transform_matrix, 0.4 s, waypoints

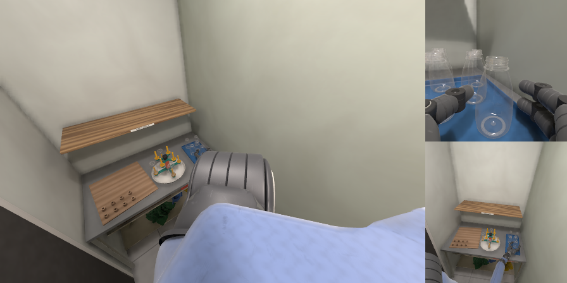R 394 -1071 842, 33 -94 -6, -95 -33 -1, 69, tips 0 -47 177, 15 45 178, -15 45 178. Base. Head -77 38. Camera 71 -93 1760, 18 -76 -62, -97 -23 0
matrix: 0.013 -0.945 0.325 0.394 -0.063 -0.326 -0.943 -1.071 0.998 -0.008 -0.063 0.842; gripper: 0.069; thumb: 0.000 -0.047 0.177; index: 0.015 0.045 0.178; middle: -0.015 0.045 0.178
base: 0.000 0.000 0.000
head: -1.343 0.663

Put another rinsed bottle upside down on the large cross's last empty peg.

matrix: 0.013 -0.946 0.325 0.394 -0.063 -0.325 -0.943 -1.072 0.998 -0.008 -0.064 0.841; gripper: 0.053; thumb: 0.000 -0.038 0.177; index: 0.015 0.037 0.178; middle: -0.015 0.037 0.178
head: -1.342 0.663
